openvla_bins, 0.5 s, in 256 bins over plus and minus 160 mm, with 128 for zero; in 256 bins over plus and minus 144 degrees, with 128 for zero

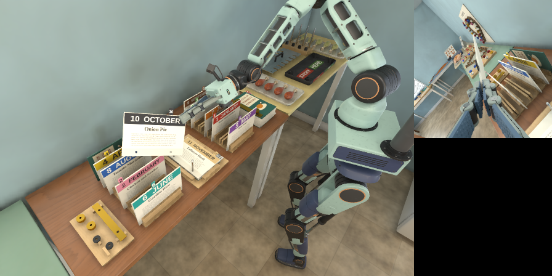R -71 -67 767, -77 59 -24, -43 -21 88, 3. Base. Camera 744, 2 -72 -69

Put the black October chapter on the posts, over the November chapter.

153 130 146 113 136 134 0 128 128 128
